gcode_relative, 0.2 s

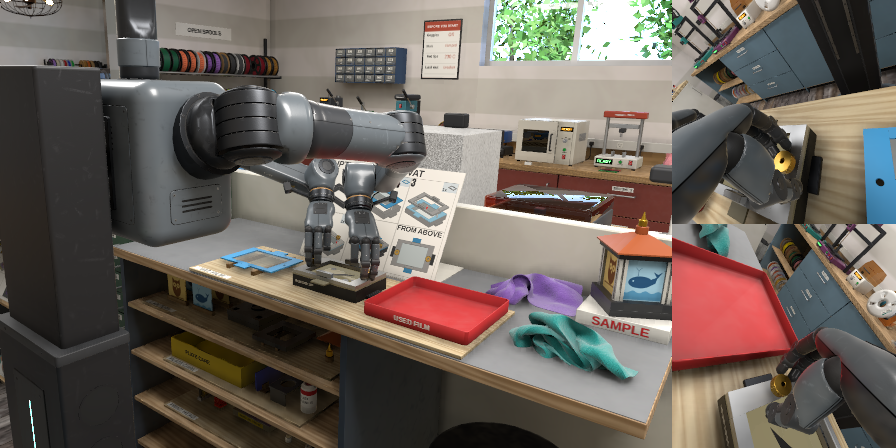R 513 -135 67, -1 1 -100, -72 -70 0, 38, tips 17 20 123, 26 74 125, 6 75 124, -13 40 64. L 509 23 65, 0 0 -100, 76 65 0, 38, tips 17 -20 123, 26 -75 124, 6 -74 125, -13 -40 64. Base. Camera -473 -838 473, 76 61 -24, 63 -77 2

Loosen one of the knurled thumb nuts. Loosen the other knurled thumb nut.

T1 G91 G1 X0.7 Y-1.4 Z0.2 A-0.2 B0.3 C-24.0 S38.0
T1 M100 (ring) 0.2 0.2 0.9
T2 G91 G1 X0.8 Y-0.8 Z-0.1 A0.1 B0.2 C-24.0 S37.4
T2 M100 (index) 0.3 1.0 -0.1
